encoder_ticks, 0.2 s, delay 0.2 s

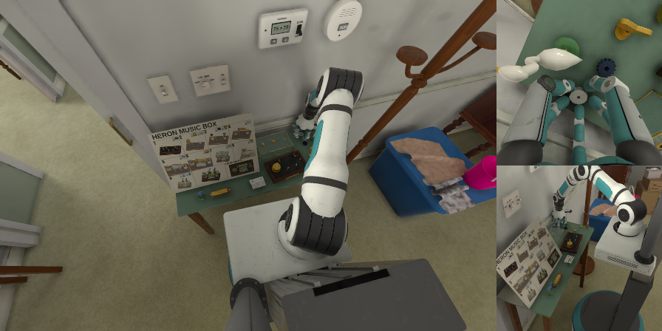R joints 27 66 75 0 38 -105, 617 -281 16, 1 0 -100, 21 98 0, 36, tips 0 -26 147, 24 -8 147, 15 20 147, -16 21 147, -25 -8 147. Torso joints 767. Camera 6 171 915, 46 -10 -88, -21 -98 0
2354,2802,2904,2052,2482,854,36,0,-26,147,24,-8,147,15,20,147,-16,21,147,-25,-8,147,767

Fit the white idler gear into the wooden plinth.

2353,2803,2901,2049,2486,857,24,0,-20,147,19,-6,147,11,15,147,-12,16,147,-18,-6,147,767
